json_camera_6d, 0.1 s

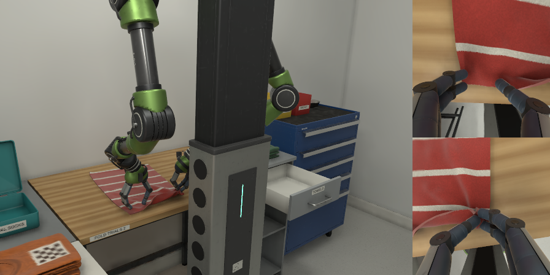R -109 205 1573, -23 84 50, 84 -9 54, 0, tips 0 -10 146, 12 3 147, -12 4 147. L -269 251 1456, -5 96 27, 82 -11 56, 44, tips 0 31 145, 12 -30 147, -12 -30 147. Base. Camera 1497, 3 -96 -28
{"right": {"position": [-0.109, 0.205, 1.573], "rotation": [-0.498, -0.542, 0.677, 0.836, -0.092, 0.541], "gripper": 0.000, "thumb": [0.000, -0.010, 0.146], "index": [0.012, 0.003, 0.147], "middle": [-0.012, 0.004, 0.147]}, "left": {"position": [-0.269, 0.251, 1.456], "rotation": [-0.569, -0.249, 0.784, 0.821, -0.111, 0.560], "gripper": 0.044, "thumb": [0.000, 0.031, 0.145], "index": [0.012, -0.030, 0.147], "middle": [-0.012, -0.030, 0.147]}, "base": [0.000, 0.000, 0.000]}

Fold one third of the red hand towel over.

{"right": {"position": [-0.109, 0.205, 1.573], "rotation": [-0.497, -0.542, 0.677, 0.836, -0.092, 0.541], "gripper": 0.000, "thumb": [0.000, 0.015, 0.132], "index": [0.012, -0.015, 0.137], "middle": [-0.012, -0.016, 0.137]}, "left": {"position": [-0.267, 0.262, 1.460], "rotation": [-0.569, -0.241, 0.786, 0.821, -0.114, 0.559], "gripper": 0.044, "thumb": [0.000, 0.032, 0.145], "index": [0.012, -0.030, 0.146], "middle": [-0.012, -0.030, 0.146]}, "base": [0.000, 0.000, 0.000]}
